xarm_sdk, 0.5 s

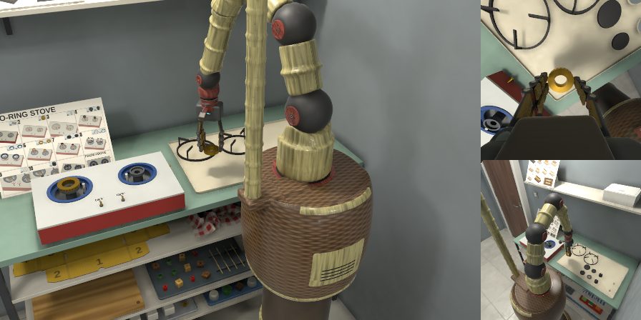R 509 112 137, 0 -1 -100, -58 -82 1, 58. Base. Camera -943 639 1079, 76 -34 -55, -40 -92 1
arm.set_servo_cartesian([508.6, 112.5, 136.7, 179.3, -0.3, -35.3])
arm.set_gripper_position(373)
base.move(0.0, 0.0, 0.0)

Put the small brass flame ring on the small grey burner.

arm.set_servo_cartesian([511.6, 242.6, 154.3, 179.7, 0.1, -35.3])
arm.set_gripper_position(299)
base.move(0.1, 0.1, 0.0)
